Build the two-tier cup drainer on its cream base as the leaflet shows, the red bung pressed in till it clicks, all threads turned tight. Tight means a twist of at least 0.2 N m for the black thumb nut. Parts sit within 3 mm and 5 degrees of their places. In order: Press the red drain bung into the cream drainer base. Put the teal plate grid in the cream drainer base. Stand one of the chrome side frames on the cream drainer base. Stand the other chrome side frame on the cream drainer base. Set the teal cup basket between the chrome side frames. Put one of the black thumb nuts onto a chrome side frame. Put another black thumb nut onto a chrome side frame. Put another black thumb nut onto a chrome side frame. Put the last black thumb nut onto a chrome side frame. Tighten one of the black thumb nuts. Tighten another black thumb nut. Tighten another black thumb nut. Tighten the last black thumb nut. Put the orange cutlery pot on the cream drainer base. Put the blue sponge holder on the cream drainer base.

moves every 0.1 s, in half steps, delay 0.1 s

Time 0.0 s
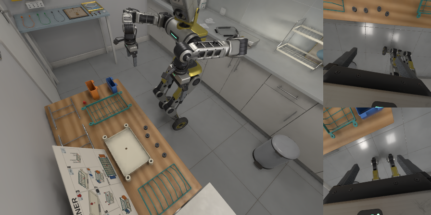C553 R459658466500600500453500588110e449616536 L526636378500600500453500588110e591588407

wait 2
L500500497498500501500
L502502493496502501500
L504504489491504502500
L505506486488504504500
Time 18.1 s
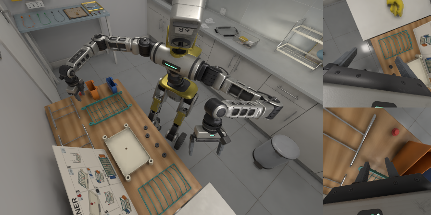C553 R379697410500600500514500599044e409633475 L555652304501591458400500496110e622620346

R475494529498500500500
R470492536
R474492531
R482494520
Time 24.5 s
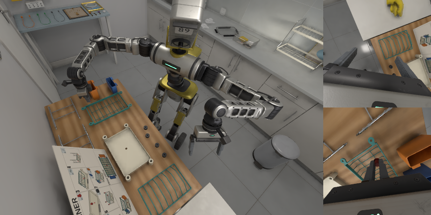C553 R399689397500600501470499596012e408632468 L555652304502591458400500496110e622620346

R571506425498488500500
R573506425500488500500
R573508425500490498500
R573506425498490498500
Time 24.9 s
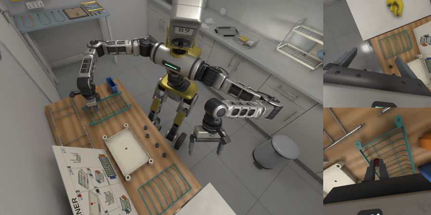C553 R415690380500600501462499592012e409632452 L555652305502591458400500496110e622620346

R571506425498488500500
R570508427500488500500
R570508429500490500500
R568508429500490500500
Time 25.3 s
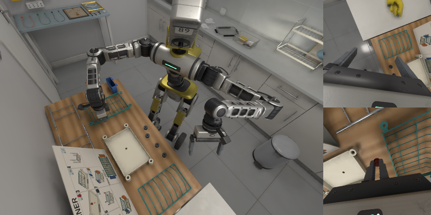C553 R431692364500600501454499589012e415634434 L555652304502591458400500496110e622620346

R568510431498488500500
R566512431498488500500
R563514436500490500500
R555516443500492500500
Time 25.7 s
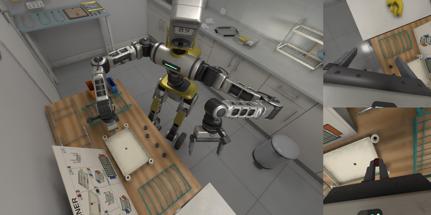C553 R446694348500600501447500585012e425635417 L555652304502591458400500496110e622620346

R548516450498492500500
R541516457498494500500
R534514464498496500500
R527512471500496500500
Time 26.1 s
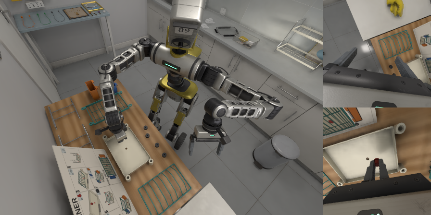C553 R457697337500600501442499582012e437637406 L555652305502591458400500496110e622620346

R521510477500496500500
R516508484
R511506491498498500500
R507504493
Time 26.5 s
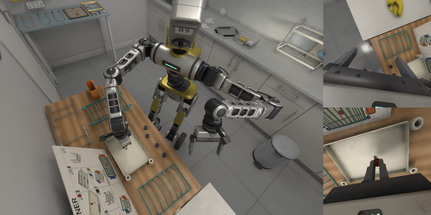C553 R462700332500600501440499580012e444638401 L555652304501591458400500496110e622620346

R503502496
hold
hold
R500506500
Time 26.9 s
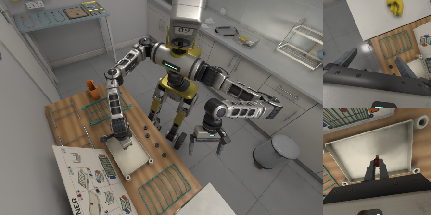C553 R463700331500600500440500580012e445639400 L555652304501591458400500496110e622620346

R500516500
R502526502
R502530502
R500528500
